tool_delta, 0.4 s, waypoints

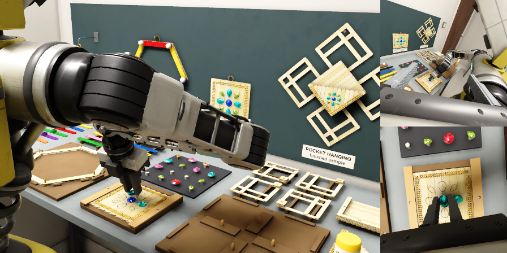R -131 437 819, 15 94 30, 88 1 -47, 19. L -475 55 834, 97 22 -7, -5 -12 -99, 110. Base. Camera 1288, 1 32 95, 100 -2 0

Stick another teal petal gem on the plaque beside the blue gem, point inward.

R467493493495500513494 L501500499 B500500500
